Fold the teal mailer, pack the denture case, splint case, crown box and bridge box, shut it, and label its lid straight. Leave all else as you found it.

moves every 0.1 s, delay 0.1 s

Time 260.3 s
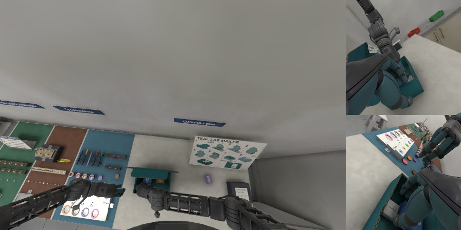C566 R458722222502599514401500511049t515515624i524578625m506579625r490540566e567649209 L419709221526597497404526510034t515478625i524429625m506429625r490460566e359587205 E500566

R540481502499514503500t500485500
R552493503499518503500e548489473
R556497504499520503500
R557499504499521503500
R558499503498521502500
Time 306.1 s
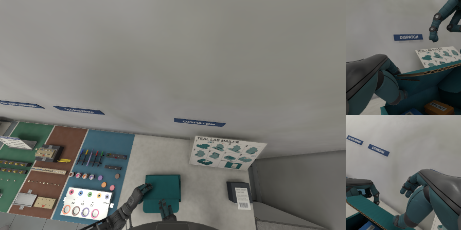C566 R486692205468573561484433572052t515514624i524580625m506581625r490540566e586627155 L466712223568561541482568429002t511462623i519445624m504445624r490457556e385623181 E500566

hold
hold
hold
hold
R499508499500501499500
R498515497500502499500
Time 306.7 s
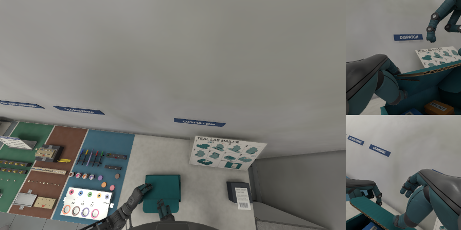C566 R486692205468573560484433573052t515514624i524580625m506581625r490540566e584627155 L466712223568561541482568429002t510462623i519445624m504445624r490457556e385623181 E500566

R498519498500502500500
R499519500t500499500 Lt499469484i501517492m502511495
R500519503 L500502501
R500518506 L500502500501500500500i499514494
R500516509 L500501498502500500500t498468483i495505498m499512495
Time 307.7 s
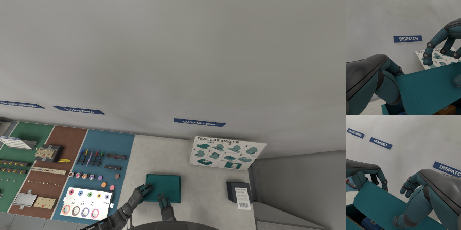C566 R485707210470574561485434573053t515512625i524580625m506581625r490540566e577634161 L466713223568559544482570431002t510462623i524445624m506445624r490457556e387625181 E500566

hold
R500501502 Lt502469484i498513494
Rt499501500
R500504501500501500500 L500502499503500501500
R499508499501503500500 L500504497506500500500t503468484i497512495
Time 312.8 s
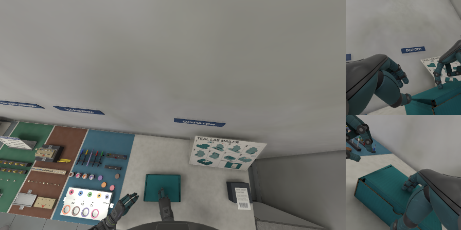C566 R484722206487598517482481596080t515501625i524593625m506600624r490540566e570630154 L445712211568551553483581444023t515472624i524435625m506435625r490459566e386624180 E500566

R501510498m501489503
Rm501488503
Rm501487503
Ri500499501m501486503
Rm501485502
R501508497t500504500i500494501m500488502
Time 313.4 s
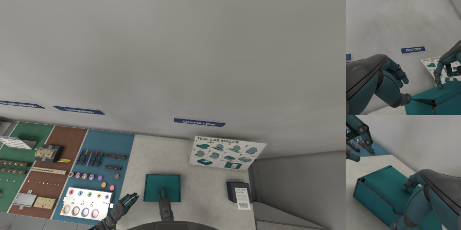C566 R484722207486597519482479596079t515501625i524592626m506599625r490540566e569631155 L445712211568551553483581444023t515472624i524435625m506435625r490459566e386624180 E500566

R501497497i500497500m500485501
R503486496m500487501e510493493 L499500499499500500500t500506500i500494500m500494500
R512479494498500501500t500504500i500498500m500489500 L499502497493500500500t500517500i500482500m500482500
R523478494502500503500t500504500i500498500 L498504497485500500500t500518500i500482500m500482500
R537485491504501504500m500499500 L498506496481500500500
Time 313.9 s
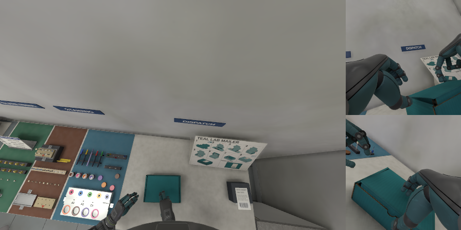C566 R487716205486598517482481597065t515506625i524588626m506585626r490540566e573628153 L445713211568554550483577439043t515482625i524424626m506424626r490459566e385623180 E500566

R546492489505501506500t500502500i500498500 L498509495480500500500
R551499490502502507500i500497500 L499512495481500500500
R551505491499503508500t500505500i500499500m500497499 L500514495481500501500
R545511494494504509500t500501500i500499500m500500499 L499515494481500501500
R539518496490504509500t500506500i500499500m500497500 L500517494480500500500
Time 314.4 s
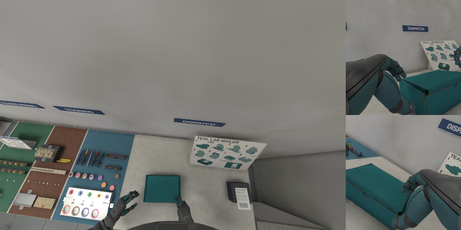C566 R510714200475595520488476596058t515511625i524585626m506583625r490540566e596622155 L444719207568568528483552416060t515491624i524416625m506416625r490459566e379617181 E500566

R529524500487503510500t500498500m500502501 L500520495481500500500
R520528502487501511500 L501522495481501500500
R511532505487500512500m500502500 L501524495481502500500
R505533506488500511500 L502523495482502501500
R498523504492500508500 L504516497488501501500
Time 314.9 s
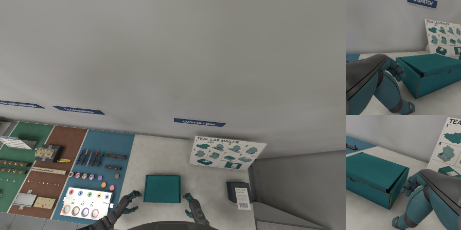C566 R521727200457590501494496600059t515510625i524584626m506584626r490540566e607621164 L444730204568573503482521404060t515491624i524416625m506416625r490459566e378617184 E500566

R493510501 L508508498495501500500
R490503499499500502500 L509504498
R490502500 L509502500
R494502500 L506501500
hold
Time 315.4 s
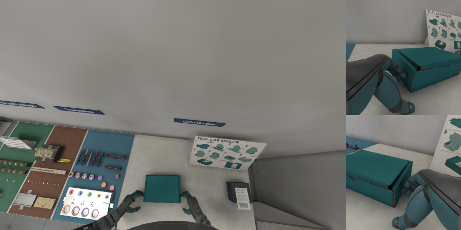C566 R518732201452588497494501600059t515509625i523583626m506584625r490540566e605626168 L448733203568573497481514403060t515491624i523417625m506416625r490459566e380620185 E500566

Ri502501500
Ri502502499
Li501498500
R496500499 L504501500
R496499500i503501500 L505500500
R496496501 L505497501
R496491503 L505492503
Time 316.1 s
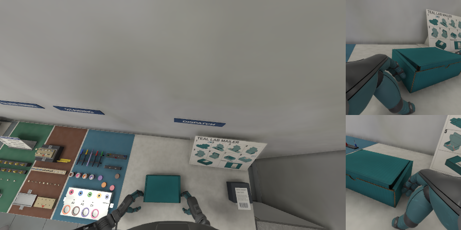C566 R518732201452588497495501600060t515509625i522584625m506584625r490540566e604626167 L448733203568574497481514403060t515491624i523417625m506416625r490459566e380620185 E500566

R496485505 L504486506i502497501
R496481508 L504482508i503496501
R496478511i504502501 L504479511
R496477514 L504477515i504496500
R496477517i505502501 L504478517i504495500
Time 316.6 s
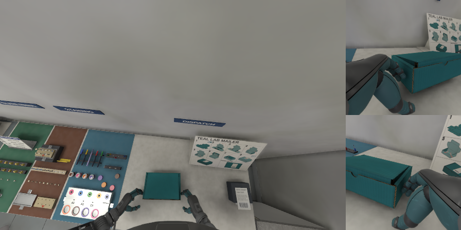C566 R518724205453588497495501600060t515509625i522584625m506584625r490540566e607623166 L448726207567574497481514403060t515491624i522417626m506416625r490459566e375615185 E500566

R496479517 L505479519
R496481518 L505482519i504495500
R496483519i505501500 L505484519
R496486519 L505487519i505496500
R496489517i505501500 L506489517i505496500
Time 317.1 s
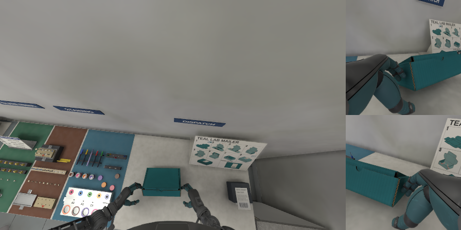C566 R518715214453588497495501600060t515509625i523584626m506584625r490540566e612620168 L448717216567574497481514403061t515491624i523416626m506416625r490459566e370608189 E500566

R496491514 L505492514
R496493511 L505494511
R495496506i505502500 L505496507
Ri505502500
R495498499
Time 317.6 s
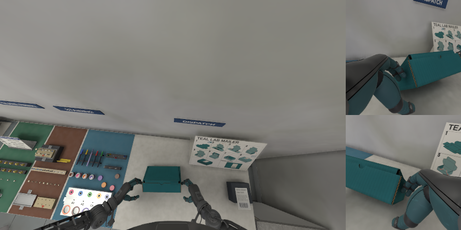C566 R518712220453588497495501600059t515509625i523584625m506584625r490540566e614620170 L448714222568574497481514403061t515491624i524416625m506416625r490459566e368605191 E500566

hold
L505500499
R495500494i505503500 L505502494
R495503489 L505504489
R495507483 L505507483
R495509480 L505510480
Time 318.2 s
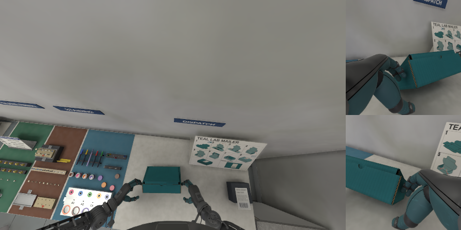C566 R518713218453588497495501600060t515509625i524584625m506584625r490540566e613620169 L448715220568574498482514403060t515491624i524416625m506416625r490459566e368606190 E500566

R495513477i505502500 L505514478
R495516476 L505518476
R494519477 L505520477
R494521478 L506521480
R494521482 L506522483
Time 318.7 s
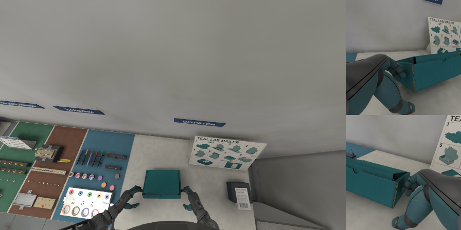C566 R518721208453588497495501600060t515509625i524585625m506584625r490540566e609620165 L448722209568574498482514403061t515491624i524416625m506416625r490459566e373611186 E500566

R495520486 L506521486i503496500
R495518489 L506518490
R494515493 L506514493
R494510495i505501501 L506510496
R495506496 L505506497i503495500
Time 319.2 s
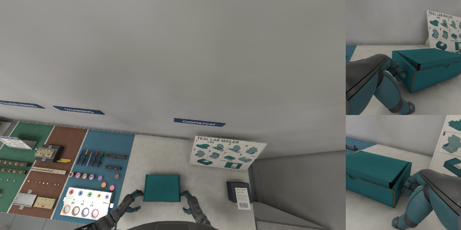C566 R518731202453588497496501600060t515509625i524585625m506584625r490540566e604625165 L448732203568574498482514403060t515491624i524416625m506416625r490459566e379619184 E500566

R498502497 L503502499
R501500498i504500500 L500499499
R508496499i503500500 L495487500i503497500e488489506
R515494500 L491474500
R513496500i498500500 L492465501500501502500i500501500
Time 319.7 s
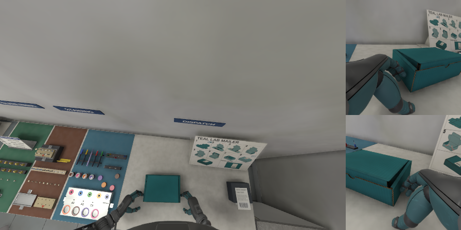C566 R519731201452588497495501600060t515509625i528585626m506584625r490540566e605624166 L447732202568573497481514403062t515491624i526412625m506416625r490459566e379618185 E500566

Ri496499500 L498463501501500504500t500495500i498505500m500505500
L507471500502500509500i497506500
L514482500503501514500i498506500
L520489500503501517500t500499500i499501500m500501500
L521492501504501518500t500492499i499504500m500504499r500500499
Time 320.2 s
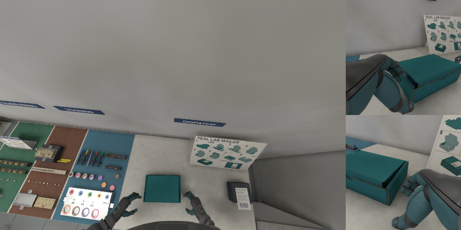C566 R522730200452588496494501600060t515509625i524585626m506584625r490540566e608623167 L447717203558581498479513403053t515487624i524418625m506420625r490459566e370605183 E500566

L520493500504501518500t500501500i500501500m500501500r500501500
L520493501504502519500t500493499i500505500m500504499r500500499e515499471
L520493500504502519500t500503500i500501500m500498500r500500501e516503476
L521494501504501518500e516508482
L526498500503501513500i500499500e518514486
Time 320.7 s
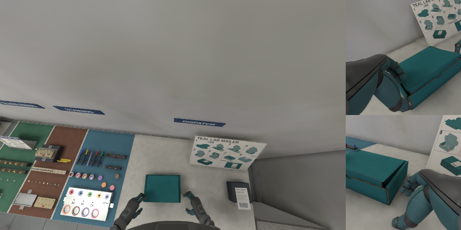C566 R523731200452588496494501600060t515509625i524585626m506584625r490540566e608623167 L456714203530595503473512404045t515482624i524422625m506423625r490460565e376603169 E500566

L531501500502501508500e522518487
L534505500501501504500
L534506499
L523504500
hold
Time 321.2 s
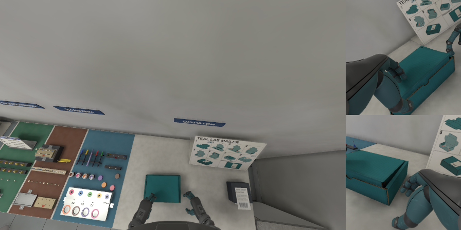C566 R523731200452588496494501600060t515509625i524585626m506584625r490540566e608623167 L471715203516598506470511405050t515486624i524421625m506421625r490460566e387612162 E500566

hold
hold
L501507499
L500514498
L500515498
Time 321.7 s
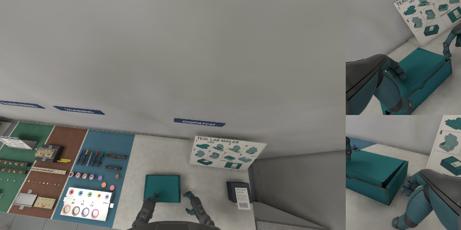C566 R523731201452588496494501600060t515509625i524585626m506584625r490540566e608623167 L473716203517598506470511405050t515486624i524421625m506421625r490460566e389614161 E500566

L500511499
L500506500
hold
Lm500500501
L500501500
L500502500
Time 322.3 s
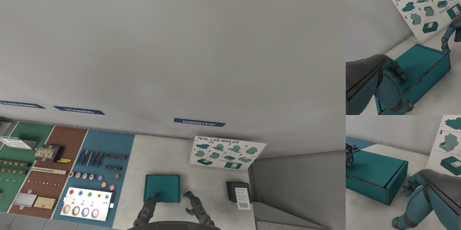C566 R523731200452588496494501600060t515509625i524585626m506584625r490540566e608623167 L473721203517598506470511405050t515486624i524421625m506421625r490460566e391616161 E500566

L500505500
L500508500
hold
hold
Lm500498501
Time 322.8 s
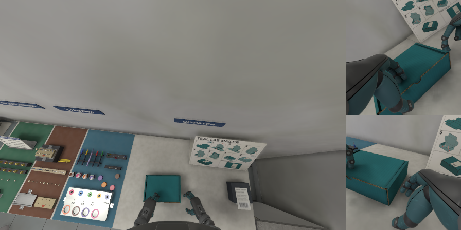C566 R523731201452588496494501600060t515509625i524585626m506584625r490540566e608623167 L473722203517598507470511405050t515486624i524421625m506422625r490460566e392617162 E500566

hold
R501496500t500505500i499496500m500494500 L499501499
R503480499t500511500i499490500m500488500 L499490499m499498502
R507462499t500511500i500490500m500488500 L498478499t500499500m500499501
R510451500t500511500i500489500m500495500 L493470493500497501500t501491500i500504500m500505499r500500499
R513448502t500503500m500495500 L484469485500494501500t501479497i499510499m500511497r500500497e480478501
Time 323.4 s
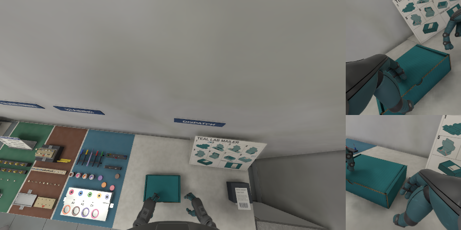C566 R524723200452588496494501600042t515518625i524576626m506574626r490540566e612618166 L473718202517598506470511405051t515486624i524421625m506420626r490460566e390614161 E500566

R517447504t500503500 L474470477500490502500t500494500i500503500m500504499r500500499e473479511
R521446506t500502499i500497499m500497499e539463524 L467471474500486503500t499505500i500499500m500499500r500500501e471481519
R524446507t501510498i500495498m500495498r500500498e541462538 L464471474499484503500m500496501e473483522
R524449507t500501500i500500499m500499500r500500501e537463545 L463470477498483503500t500507501m500498501e475483524
R515467505m500501501r500500501e523476532 L463470488495483504500e477485525
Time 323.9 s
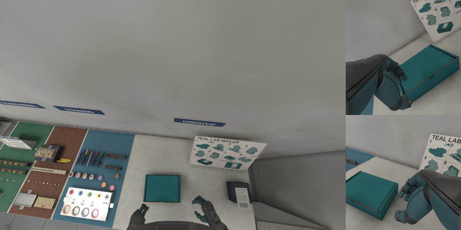C566 R533696202452588496494501600028t515525624i524568625m506569625r490540565e630600174 L460703192512599508488509401041t515480624i523424625m506424625r490460566e377604167 E500566

R506487502i500503501 L468472500493484505500e480486525
L480480521494488506500e488494519
L494488534495492507500e496502511
L502495529
hold
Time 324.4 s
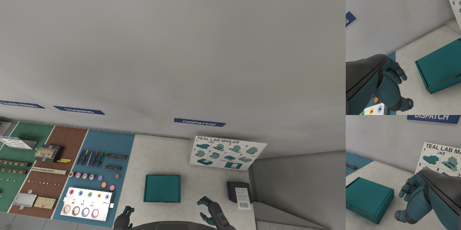C566 R537687203452588497494501600030t515524624i524570625m506569626r490540566e636593182 L447691196502600501511501401044t515483625i523424625m506424625r490460566e369599177 E500566

hold
hold
B500501499
B500500492
R500500500 B500500478
